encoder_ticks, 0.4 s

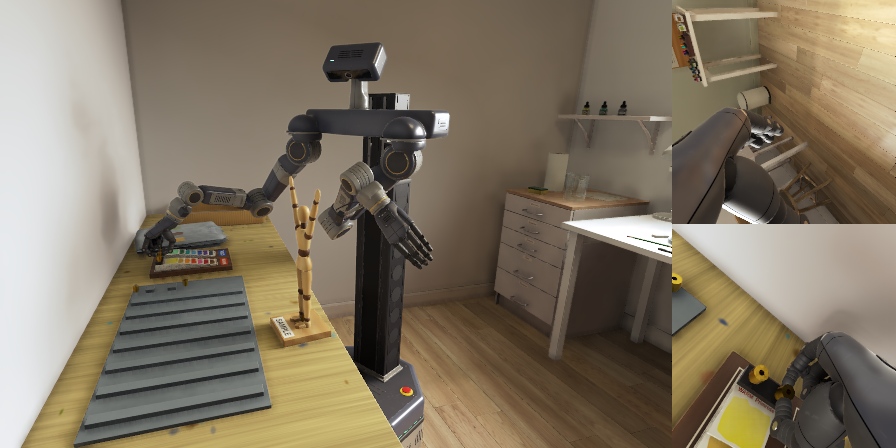R joints 68 45 -66 85 25 -69 27, 540 -424 50, 0 0 -100, 91 -42 0, 2, tips 16 35 106, 18 60 108, 7 45 63, -10 43 56, -22 41 51. L joints -69 45 81 135 -95 -94 -35, 199 341 186, -70 29 -65, -58 -76 29, 96, tips 15 12 123, 21 -106 124, 4 -106 125, -13 -107 122, -28 -104 102. Torso joints 515. Base. Camera 1057 882 533, -70 -66 -27, -69 72 1
2822,2560,1294,3014,2333,1260,2354,2,16,35,106,18,60,108,7,45,63,-10,43,56,-22,41,51,1266,2564,2965,3584,963,983,1646,96,15,12,123,21,-106,124,4,-106,125,-13,-107,122,-28,-104,102,515,0,0,2048

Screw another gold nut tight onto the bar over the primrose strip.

2730,2545,1331,3005,2163,1131,2638,0,21,57,92,23,40,93,7,45,63,-10,43,56,-21,41,51,1263,2562,2969,3584,966,983,1648,96,15,12,123,21,-106,124,4,-106,125,-13,-107,122,-28,-104,102,516,0,0,2048
